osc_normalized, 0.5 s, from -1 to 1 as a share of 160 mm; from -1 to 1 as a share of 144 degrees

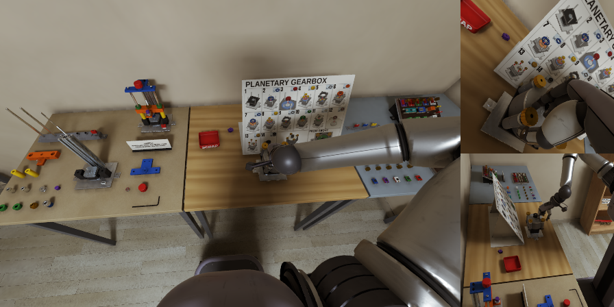R 434 -162 128, 0 0 -100, 98 -20 0, 17, tips 13 18 104, 12 61 106, 6 36 62, -8 34 55. Base. Camera 121 -7 669, 55 -4 -83, -7 -100 0

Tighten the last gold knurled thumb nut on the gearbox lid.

[0.002, 0.003, 0.004, 0.000, 0.000, 0.000, 0.80, 0.001, 0.042, -0.002, 0.002, -0.043, -0.005, 0.000, 0.000, 0.000, 0.000, 0.000, 0.000, 0.000, 0.000, 0.000]
